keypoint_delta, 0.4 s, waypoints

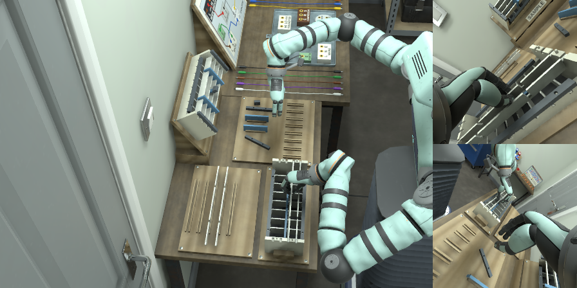R 117 1351 1271, 0 100 0, -13 0 -99, 14, tips 12 26 104, 18 53 106, 3 53 105. L 144 1450 1026, -18 98 4, 97 19 -13, 2, tips 13 -32 104, 18 -45 106, 3 -46 105. Base. Camera 1523, -5 76 64, 100 6 0

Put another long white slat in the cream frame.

R500500500t500500500m500500500 L499496500514502498487497502t500506500i500493500m500494500 B500500500
